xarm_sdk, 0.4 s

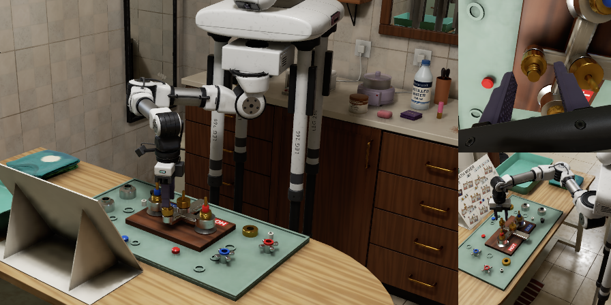R 731 -66 124, 0 1 -100, -98 -19 0, 44. Base. Camera 2271 661 935, -88 -31 -36, -35 94 3
arm.set_servo_cartesian([730.5, -65.8, 123.8, 180.0, 0.5, -79.2])
arm.set_gripper_position(343)
base.move(0.0, 0.0, 0.0)

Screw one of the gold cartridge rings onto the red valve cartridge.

arm.set_servo_cartesian([705.9, -9.1, 170.8, 180.0, 0.0, -42.1])
arm.set_gripper_position(479)
